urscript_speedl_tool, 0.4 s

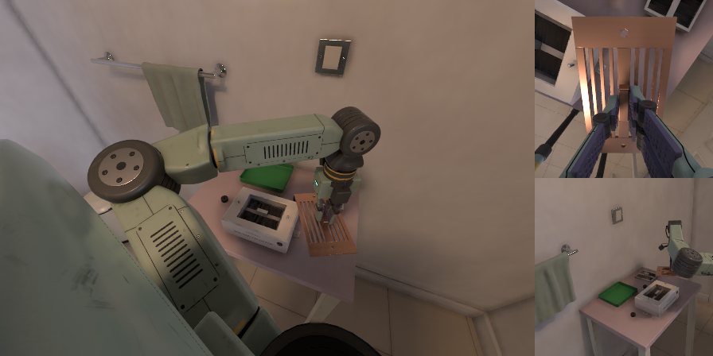R 150 419 309, -1 100 0, 100 1 9, 13. Base. Camera 556, 0 68 73, 100 0 0

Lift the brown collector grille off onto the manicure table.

speedl(in_tool([-0.028, 0.060, 0.174, 0.01, 0.00, 0.91]), a=5)
rq_move(239)
set_base([0.000, 0.000, 0.000])
